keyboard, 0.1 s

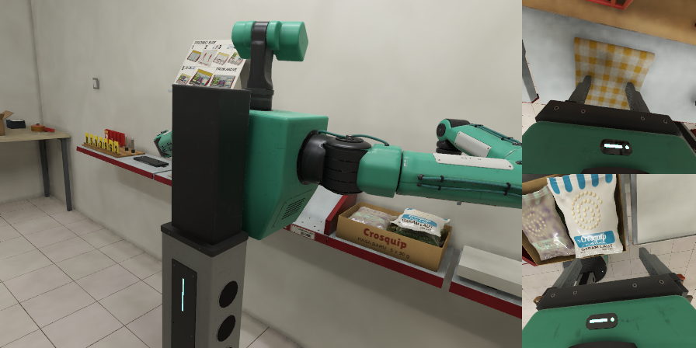R 590 291 960, 0 100 1, 80 0 -61, 110. L -399 504 1716, 1 100 0, 80 -1 -60, 66. Base. Camera 496, 2 26 96, 100 -8 0

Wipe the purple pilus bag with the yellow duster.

-
